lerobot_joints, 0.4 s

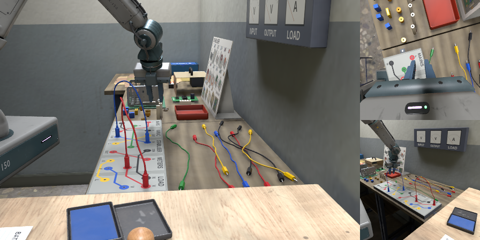R joints -42 28 -14 111 48 39 82, 457 334 115, -1 42 -91, 100 3 0, 23. Torso joints 535. Base. Camera 695 -800 354, -13 96 -26, 99 14 -1
{"j1.pos": -41.9, "j2.pos": 27.9, "j3.pos": -13.5, "j4.pos": 111.4, "j5.pos": 47.6, "j6.pos": 39.0, "j7.pos": 81.6, "grip.pos": 21, "t1.pos": 535.4, "forward.pos": 0.0, "left.pos": 0.0, "turn_left.pos": 0.0}

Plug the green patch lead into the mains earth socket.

{"j1.pos": -23.4, "j2.pos": 39.2, "j3.pos": 2.8, "j4.pos": 112.1, "j5.pos": 87.9, "j6.pos": 36.4, "j7.pos": 41.7, "grip.pos": 21, "t1.pos": 535.5, "forward.pos": 0.0, "left.pos": 0.0, "turn_left.pos": 0.0}
